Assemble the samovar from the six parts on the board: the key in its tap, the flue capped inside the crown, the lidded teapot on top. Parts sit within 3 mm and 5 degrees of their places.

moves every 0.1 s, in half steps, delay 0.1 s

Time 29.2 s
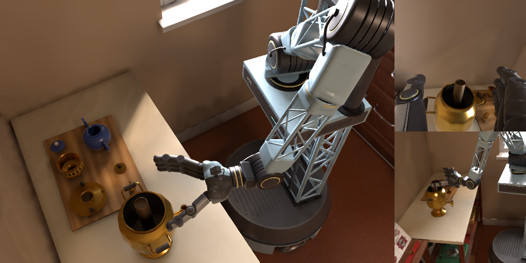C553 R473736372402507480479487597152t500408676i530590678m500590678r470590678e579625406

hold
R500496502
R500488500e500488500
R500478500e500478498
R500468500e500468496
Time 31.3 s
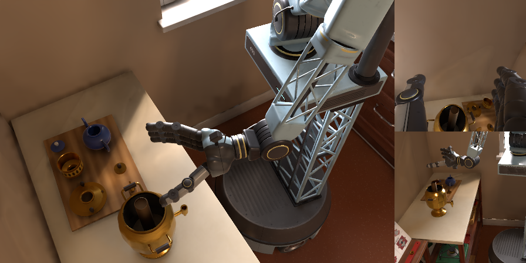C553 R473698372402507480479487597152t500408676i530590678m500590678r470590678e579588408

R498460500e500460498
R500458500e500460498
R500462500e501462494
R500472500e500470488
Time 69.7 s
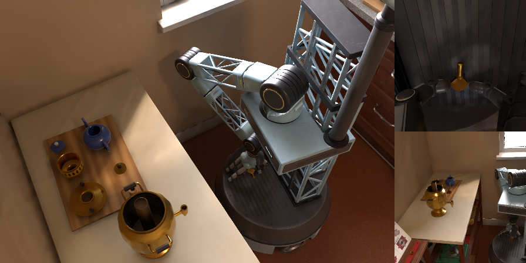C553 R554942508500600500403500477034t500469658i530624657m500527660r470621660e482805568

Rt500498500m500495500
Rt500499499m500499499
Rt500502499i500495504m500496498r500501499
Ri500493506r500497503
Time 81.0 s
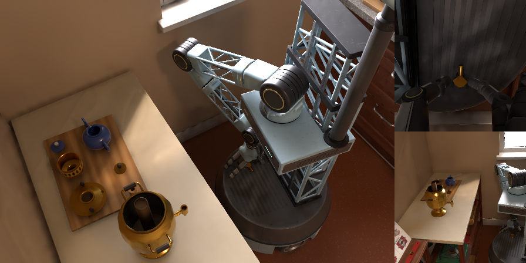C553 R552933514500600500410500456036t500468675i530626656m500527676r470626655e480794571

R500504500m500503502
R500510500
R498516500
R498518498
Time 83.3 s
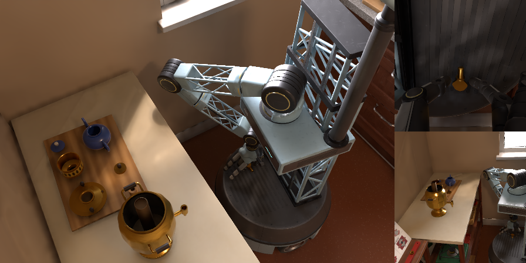C553 R552937514500600500410500456041t500467676i530626656m500531678r470626655e463800543

Re476510436
Re478512433
R500500502e480512433
Re482512433
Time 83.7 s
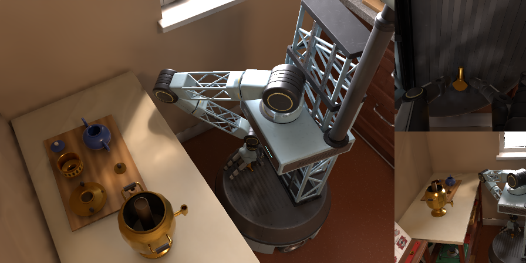C553 R552937514500600499410500456041t500467676i530626656m500531678r470626655e458803530

Re484514432
Re487514430
R502500500e488514432
R500500500502500500500e493514431
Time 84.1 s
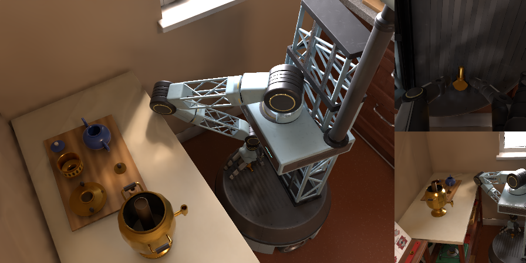C553 R552937514500600499410500456041t500467676i530626656m500531678r470626655e455805516

R500500502e495516429
Re496516433
R498500500
hold
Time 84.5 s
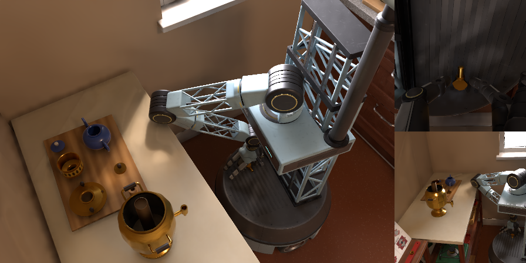C553 R551937514500600500410500456041t500467676i530626656m500531678r470626655e454807507

hold
hold
hold
R500498500
R500490500e500490500
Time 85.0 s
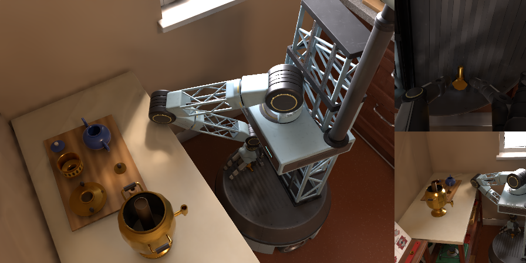C553 R551937514500600500410500456041t500467676i530626656m500531678r470626655e454807507

R500474500e500474500
R500458500e500460500
R500452500e500456500
R500456500e500458500
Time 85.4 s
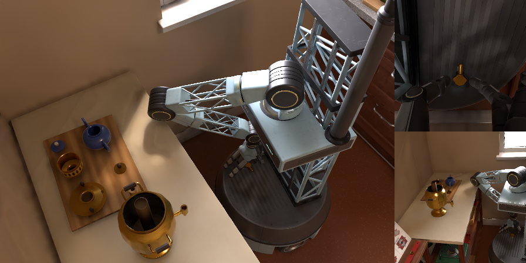C553 R551930513500600500410500456041t500467676i530626656m500531678r470626655e454802507

R500466502e502464500
R500482502e504478500
Re504494500
hold
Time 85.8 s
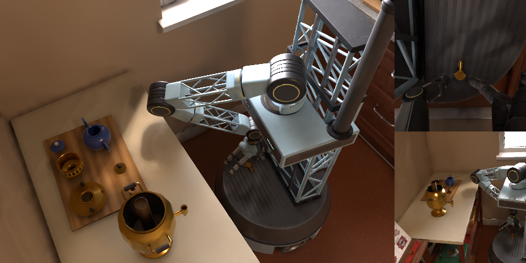C553 R551924514500600500410500456041t500467676i530626656m500531678r470626655e454794507

hold
hold
R493490495
R483480488
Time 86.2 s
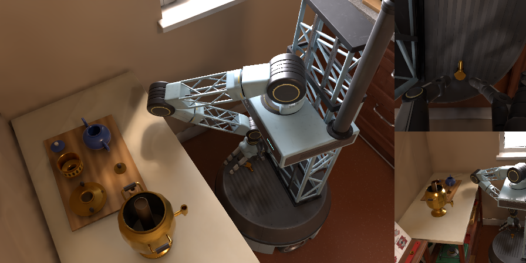C553 R551924514500600500410500456041t500467676i530626656m500531678r470626655e454794507

R476472483
R470468482
R474472485
R483480488
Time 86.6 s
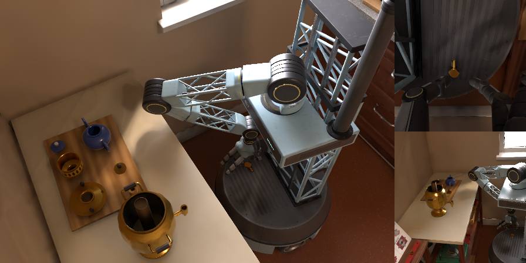C553 R546918510500600500410500456041t500467676i530626656m500531678r470626655e451787503

R491490495
hold
R500500500
hold
hold
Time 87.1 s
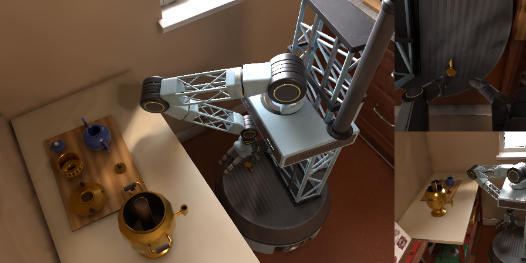C553 R544916509500600500410500456041t500467676i530626656m500531678r470626655e450782502

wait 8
Rt500498501m500502501
Rt500482505m500518504
Rt500456504i500499501m500541504r500499501
Rt500446499m500548500
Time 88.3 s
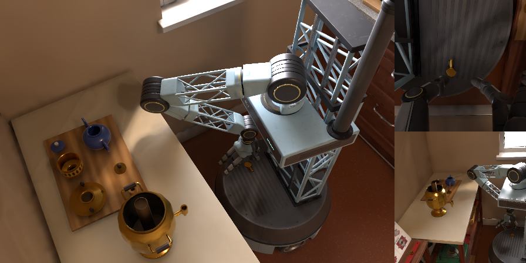C553 R544916509500600500410500456061t500458679i530626656m500542681r470626655e450782502

Rt500458495m500535497
Rm500521495r500499501
Rm500511497
hold
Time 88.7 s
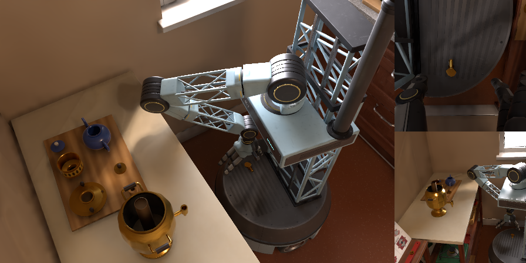C553 R544916509500600500410500456152t500411677i530625657m500586679r470625657e450782502

Rt500497499
R504500500t500500499m500497500
R512500500t500505500m500493500
R518500498t500508500m500491500
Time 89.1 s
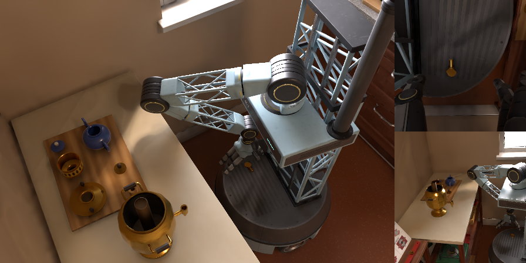C553 R545916509500600500410500456152t500409676i530625657m500588678r470625657e450783502

R512500498t500510500m500491500
R504500499t500510500m500490500
Rt500509499m500490499
Rt500507499m500490499
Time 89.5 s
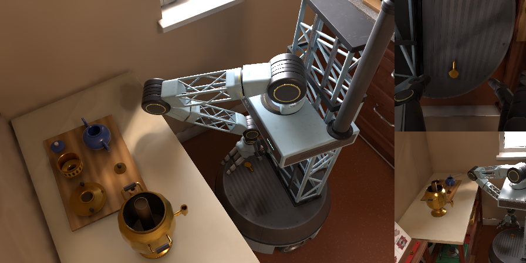C553 R547917509500600500410500456130t500421677i530625657m500575679r470625657e450785502

Rt500506500m500490500
R500498500t500507500m500490500
R500488500t500508500m500489500e500488502
R500472500t500509500m500489500e500472502
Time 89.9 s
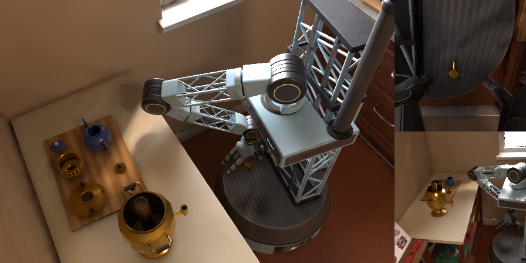C553 R547916509500600500410500456110t500429676i530625657m500562678r470625657e450785502

R500458500t500509500m500488500e500458500
R500448500t500508500m500488498e498450500
R500448500t500508500m500488493e498448500
R500452500t500509500m500489488e500452500
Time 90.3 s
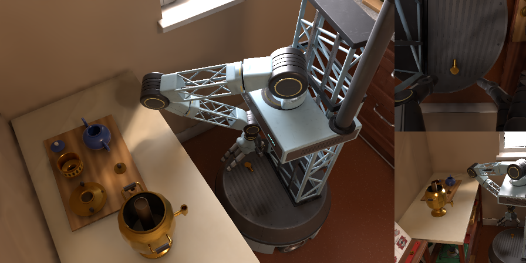C553 R547906509500600500410500456085t500438676i530625657m500547677r470625657e450777502

R500456500t500510500m500490485e500454500
R500454500t500509499m500491489e500454500
R500458500t500509496m500491495e500456500
R500470500t500510491m500492499e502466500
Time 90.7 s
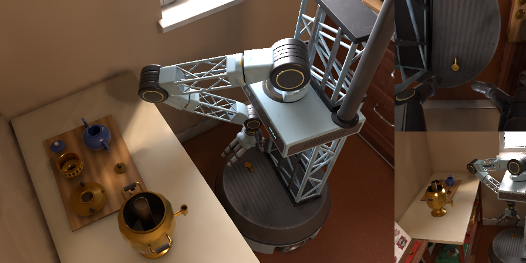C553 R547897509500600500410500456061t500449676i530625657m500533661r470625657e450767502

Rt500511487m500496500e502484500
Rt500510485m500497499
R500498500t500510490
Rt500508495m500498500
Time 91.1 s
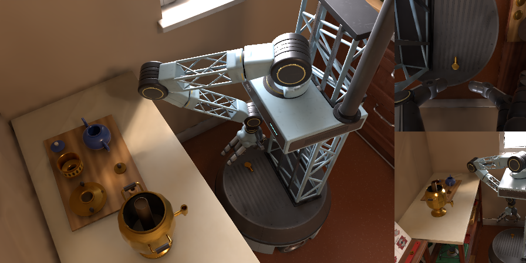C553 R547894509500600500410500456040t500463661i530625657m500527660r470625657e451763502

Rt500507499
R500500500t500495504m500499500
Rt500500501
Rt500504500
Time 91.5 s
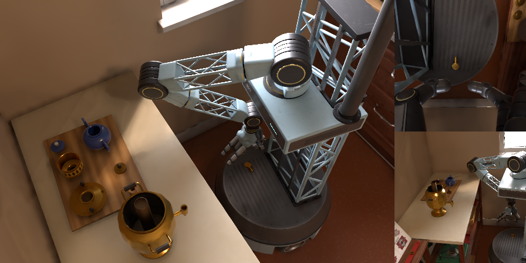C553 R547894509500600500410500456035t500467659i530625657m500525660r470625657e450763502

hold
R502500500t500504499e501500510
Re503500521
R504502500e502500529
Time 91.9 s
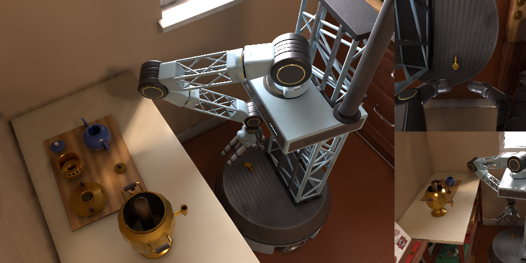C553 R547894509500600500410500456030t500472658i530625657m500525660r470625657e451763503

R504502500e506500535
R504502500e507500541
R504502500e508498547
R506502499e512500552
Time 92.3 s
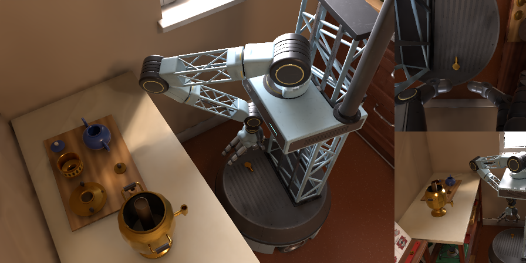C553 R548895509500600500410500456030t500472658i530625657m500525660r470625657e451763510

R506502499e513498556
R506504501e517500561
R506504501e518500565
R506504499e522500569
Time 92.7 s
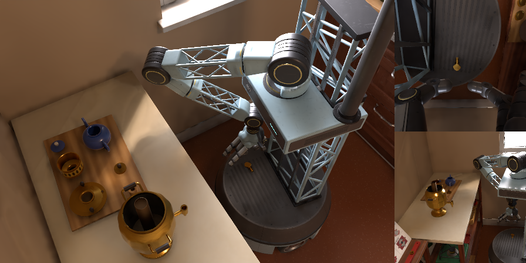C553 R549895509500600500410500456030t500472658i530625657m500525660r470625657e454762521

R506504499e524498569
Re528498568
R504502500e530498570
R504504499e532500568
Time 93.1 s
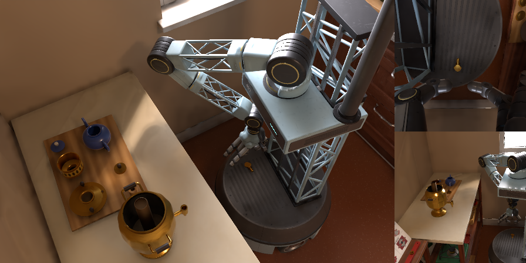C553 R550896509500600501410500456030t500472658i530625657m500525660r470625657e459762535

R504504499e534500567
R504502500e536498565
R504502500e536498563
Re537500557
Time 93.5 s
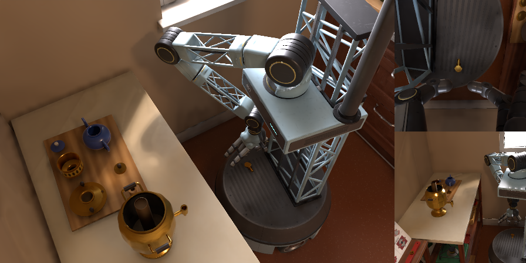C553 R551897509500600501410500456030t500472658i530625657m500525660r470625657e466762549

R502504500e534500553
R502502500498500500500e534498549
R500502500e535498545
R500502500e530500536
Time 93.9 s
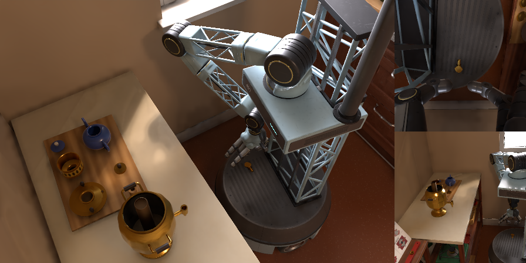C553 R552897509500600500410500456030t500472658i530625657m500525660r470625657e473762561

Re525500529
Re525500527
hold
R502500500e514502514
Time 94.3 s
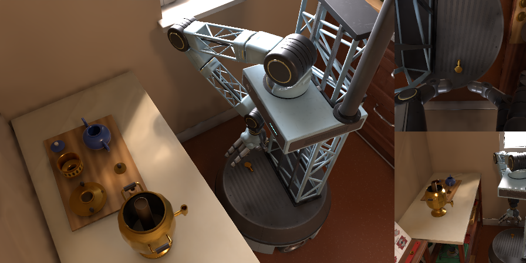C553 R552898509500600500410500456030t500472658i530625657m500525660r470625657e478762568

hold
hold
hold
hold
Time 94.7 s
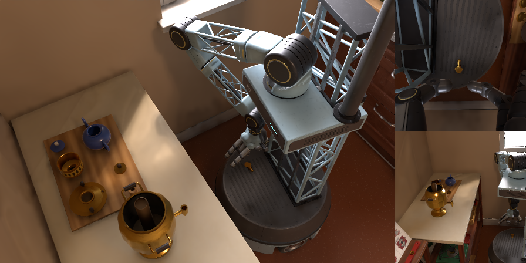C553 R552898509500600500410500456030t500472658i530625657m500525660r470625657e480762569

R500506500e502506502
R500518500e502518502
R500532500e500532500
R500544500e500544498
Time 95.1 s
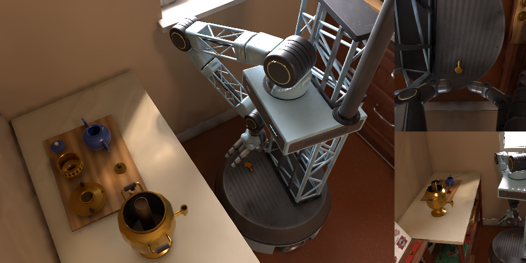C553 R552900509500600500410500456030t500472658i530625657m500525660r470625657e480764570

R500554500e500552498
R500554500e500552498
R500550500e500550498
R500544500e500546500
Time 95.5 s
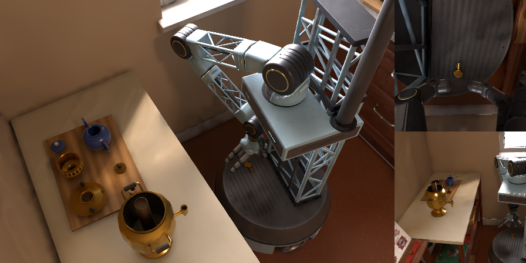C553 R552912509500600500410500456030t500472658i530625657m500525660r470625657e480774569

R500544500e500546500
R500546500e500546500
R500546500e500546500
R500546500e500546500
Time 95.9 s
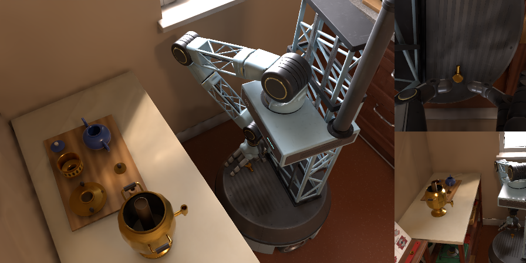C553 R552922509500600500410500456030t500472658i530625657m500525660r470625657e480784569

R500544500e500546500
R500542500e500546500
R500534500e500540502
R500524500e500528502
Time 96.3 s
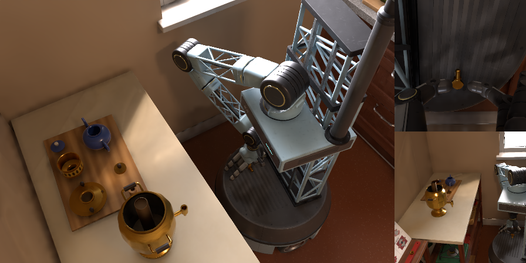C553 R552931509500600500410500456030t500472658i530625657m500525660r470625657e480793569

hold
hold
hold
hold
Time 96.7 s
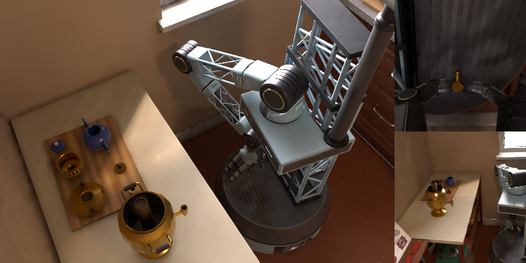C553 R552933509500600500410500456030t500472658i530625657m500525660r470625657e480797570

hold
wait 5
R504516500
R508530501
R508532501
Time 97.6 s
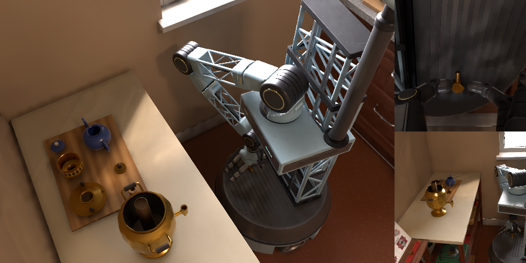C553 R553935510500600500410500456030t500472658i530625657m500525660r470625657e480798569

R506526501
R502524502
R500520500e510514501
R500512500e508508503
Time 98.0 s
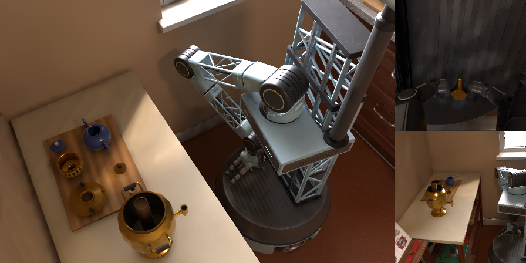C553 R554941510500600500410500456030t500472658i530625657m500525660r470625657e481803569

hold
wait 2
Rt500499500
Rt500503500m500496500
Rt500504500m500495500
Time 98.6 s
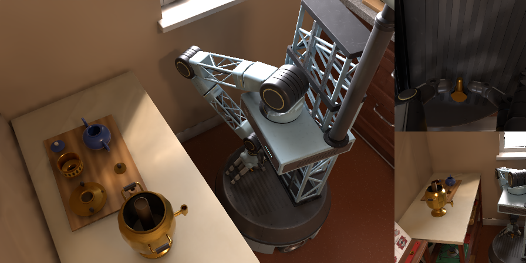C553 R554942510500600500410500456030t500472658i530625657m500525660r470625657e482804569

Rt500505499m500495500
Rt500504499m500495500
Rt500504500m500495500
Rm500495500
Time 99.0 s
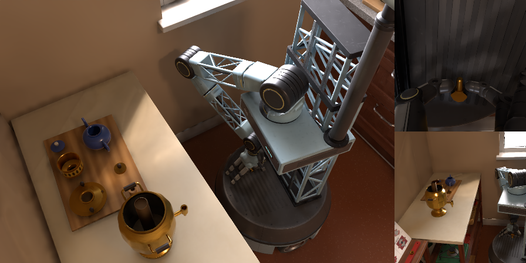C553 R554942510500600500410500456020t500476658i530625657m500520660r470625657e482804569

Rt500504500m500495500
Rt500504500m500495500
Rt500504499m500495500
Rt500500499m500499499
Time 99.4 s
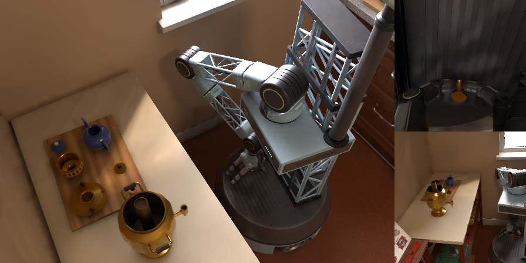C553 R554942510500600500410500456011t500480658i530625657m500514660r470625657e482804569

Rt500501498i500497502m500497498r500497503
Rt500502498i500493506m500496497r500493506
Rt500503499i500493506m500495498r500493506
Ri500492506r500492506
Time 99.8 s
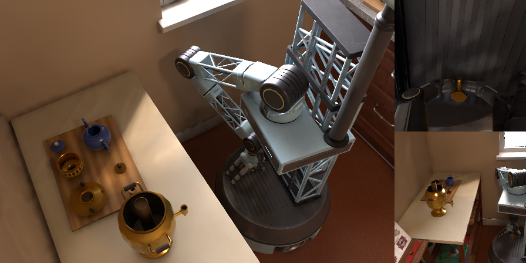C553 R554942510500600500410500456010t500480658i530622659m500513660r470622659e482804569

Rt500503499i500492506r500492506
Ri500492506m500495498r500492506
Ri500492505r500492505
Rt500504499i500492505
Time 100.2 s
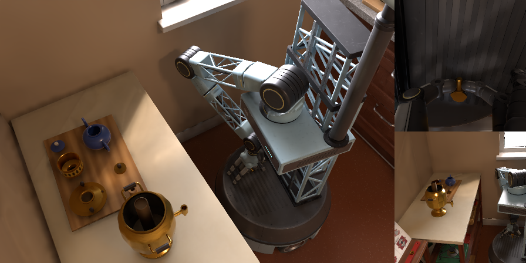C553 R554942510500600500410500456009t500480658i530613666m500513660r470614666e482804569

hold
Ri500492505r500492505
hold
Rr500492505
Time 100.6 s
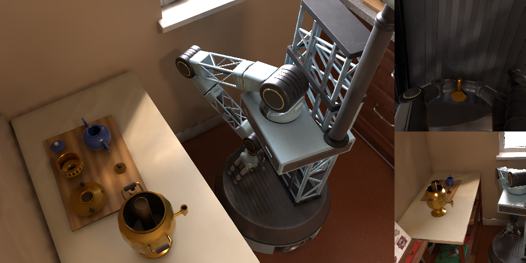C553 R553941510499600499410499456008t500481658i530609669m500513660r470610668e483804570

R502502500502500498500
R504500502
R504494502502500496500
R504494502
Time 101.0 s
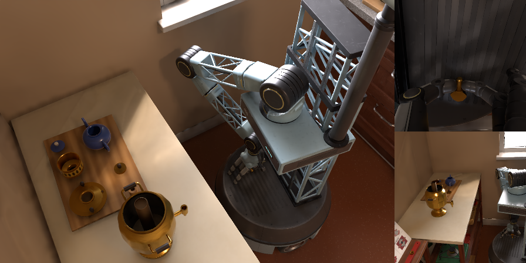C553 R553941510498600500410498456008t500481658i530607670m500513660r470607670e483804570

hold
R500500500
hold
Rm500494497r500497502
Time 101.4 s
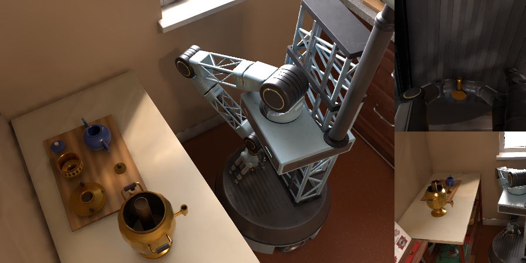C553 R554940510500600500410500456008t500481658i530604672m500512660r470604672e482803569

R500494500t500505497m500490495r500498501
R500486500t500508496m500486492r500497501
R500480500i500497501r500497501
R500478500t500509495i500497502m500486492r500496502
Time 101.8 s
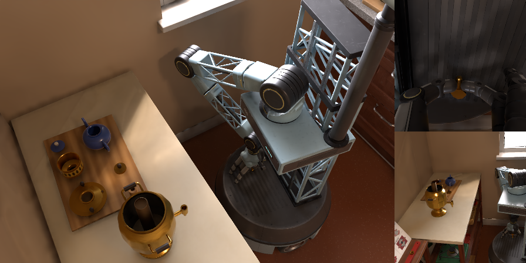C553 R554939510500600500410500456006t500482658i530603673m500511660r470602673e482802569

R500476500500500498500i500496502r500495502
R500476500i500496502r500495502e498482504
R500476500
R502478500
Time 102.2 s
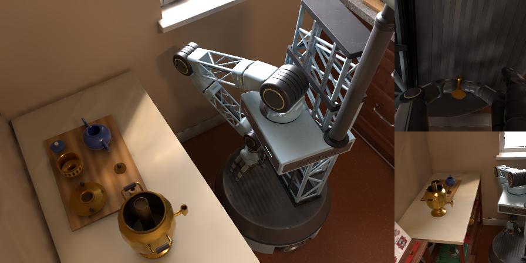C553 R554934510501600500410501456006t500482658i530598675m500511660r470596675e480799569

R500484500i500498501r500499501
hold
hold
hold
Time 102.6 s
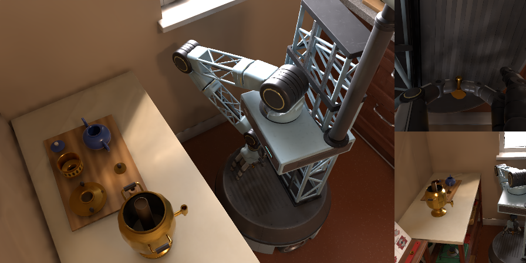C553 R554931510501600500410501456006t500482658i530596676m500511660r470595676e480796570

R500492500
R500478500e500480500
R500464500e502464500
R500458500e502456500
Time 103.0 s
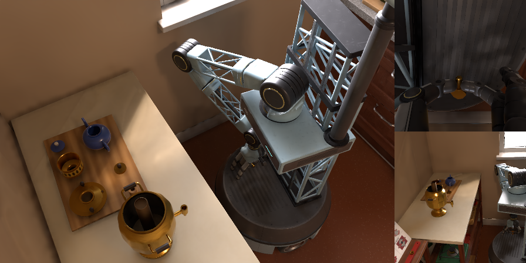C553 R554928510501600500410501456006t500482658i530596676m500511660r470595676e480794570

R500462500e502462500
R500472500e500474500
Re500488500
hold
